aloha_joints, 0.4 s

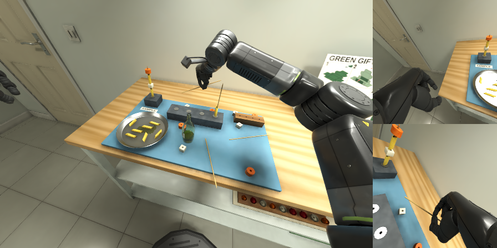R joints 108 31 -81 79 62 -75 39, 677 -159 131, 12 -11 -99, 99 14 10, 0, tips 18 38 107, 19 51 108, 7 44 64, -10 42 57, -22 41 52. L joints 146 73 -98 107 91 -89 59, 467 354 250, 9 -24 -97, -94 -35 0, 9, tips 14 -30 125, 15 -64 125, 6 -44 74, -9 -41 65, -21 -39 59. Torso joints 183. Base. Head -8 35. Camera 163 -11 408, 71 -11 -70, -14 -99 2
[2.552, 1.271, -1.713, 1.872, 1.587, -1.552, 1.031, 0.10, 0.014, -0.030, 0.125, 0.015, -0.064, 0.125, 0.006, -0.044, 0.074, -0.009, -0.041, 0.065, -0.021, -0.039, 0.059, 1.882, 0.546, -1.419, 1.381, 1.082, -1.312, 0.686, 0.00, 0.018, 0.038, 0.107, 0.019, 0.051, 0.108, 0.007, 0.044, 0.064, -0.010, 0.042, 0.057, -0.022, 0.041, 0.052, 0.183, 0.000, 0.000, 0.000, -0.138, 0.611]

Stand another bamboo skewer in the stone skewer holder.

[2.554, 1.269, -1.711, 1.871, 1.588, -1.553, 1.031, 0.10, 0.014, -0.029, 0.125, 0.015, -0.064, 0.125, 0.006, -0.044, 0.073, -0.009, -0.041, 0.065, -0.022, -0.039, 0.059, 2.008, 0.431, -1.511, 1.441, 0.997, -1.403, 0.609, 0.00, 0.018, 0.042, 0.105, 0.020, 0.046, 0.105, 0.007, 0.044, 0.065, -0.010, 0.043, 0.057, -0.021, 0.041, 0.053, 0.182, 0.000, 0.000, 0.000, -0.138, 0.611]
